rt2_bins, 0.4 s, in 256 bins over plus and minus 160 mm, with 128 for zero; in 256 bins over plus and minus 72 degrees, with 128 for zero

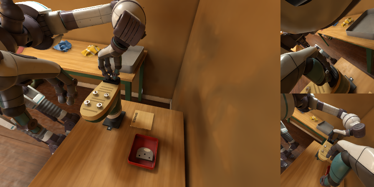R 486 -373 395, -1 -1 -100, 16 99 -1, 72, tips 21 12 153, 30 105 155, 6 104 154. L 545 -48 301, 0 -2 -100, 89 -45 1, 9, tips 22 -41 153, 33 -69 155, 9 -72 155. Camera 699 -571 632, -2 77 -64, 100 6 5

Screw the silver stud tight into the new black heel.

0 128 128 128 128 128 128 100 128 128 128 128 128 128 128 128 128 128 128 128 128 129 59 255 128 128 128 128 127 128 128 128 128
